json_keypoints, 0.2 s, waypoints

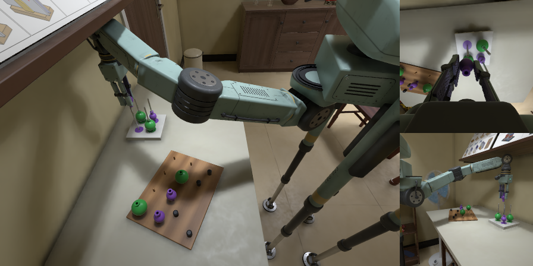R 822 49 191, -1 0 -100, 17 -98 0, 30. Base. Camera 392 511 583, 22 -65 -72, -96 -28 -4
{"arm": {"points": [823.5, 49.1, 311.1, 818.0, 73.3, 191.1, 826.6, 24.5, 191.1]}, "base": [0.0, 0.0, 0.000]}

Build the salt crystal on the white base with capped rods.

{"arm": {"points": [830.2, 47.0, 310.3, 826.2, 69.2, 190.3, 834.1, 24.9, 190.2]}, "base": [-0.1, 0.0, 0.000]}
